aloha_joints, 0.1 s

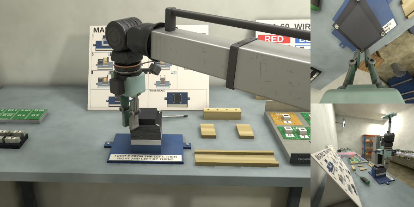R joints 38 92 169 169 0 -93 93, 681 -485 104, 0 0 -100, -76 64 0, 13. Torso joints 608. Base. Camera 566 285 505, 6 -91 -41, -100 -6 -2
[0.656, 1.612, 0.169, 0.169, 0.001, -1.616, 1.616, 0.13, 0.608, 0.000, 0.000, 0.000]

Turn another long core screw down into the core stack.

[0.657, 1.613, 0.166, 0.166, -0.002, -1.616, 0.969, 0.13, 0.608, 0.000, 0.000, 0.000]
